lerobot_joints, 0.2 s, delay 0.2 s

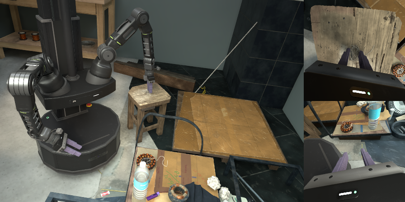R joints 20 65 -24 129 -75 -57 -26, 333 -140 215, 36 68 -65, 88 -47 0, 45. L joints 71 20 -17 127 34 10 -47, 93 559 293, 3 10 -99, 94 -34 0, 31. Torso joints 230. Camera 1296 -472 1212, -63 56 -54, 62 78 9
{"right_j1.pos": 20.1, "right_j2.pos": 64.9, "right_j3.pos": -23.8, "right_j4.pos": 128.7, "right_j5.pos": -75.4, "right_j6.pos": -56.5, "right_j7.pos": -26.2, "right_grip.pos": 41, "left_j1.pos": 70.6, "left_j2.pos": 19.6, "left_j3.pos": -16.7, "left_j4.pos": 127.3, "left_j5.pos": 33.5, "left_j6.pos": 9.7, "left_j7.pos": -47.5, "left_grip.pos": 28, "t1.pos": 230.0}

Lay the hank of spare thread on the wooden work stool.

{"right_j1.pos": 20.1, "right_j2.pos": 64.9, "right_j3.pos": -23.8, "right_j4.pos": 128.7, "right_j5.pos": -75.4, "right_j6.pos": -56.5, "right_j7.pos": -26.2, "right_grip.pos": 41, "left_j1.pos": 70.6, "left_j2.pos": 19.5, "left_j3.pos": -16.8, "left_j4.pos": 127.4, "left_j5.pos": 33.5, "left_j6.pos": 9.7, "left_j7.pos": -47.5, "left_grip.pos": 50, "t1.pos": 230.0}
